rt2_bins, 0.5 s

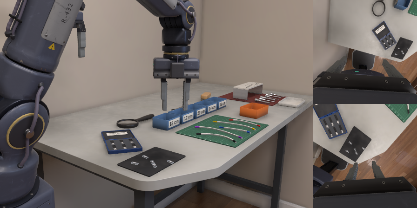R 423 -368 169, 0 0 -100, 49 -87 0, 42. L 446 5 288, 0 0 -100, 0 -100 0, 110. Camera -301 -672 358, 87 43 -23, 44 -90 1

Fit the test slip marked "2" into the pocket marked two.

0 139 139 49 127 128 240 212 128 128 128 128 128 128 0
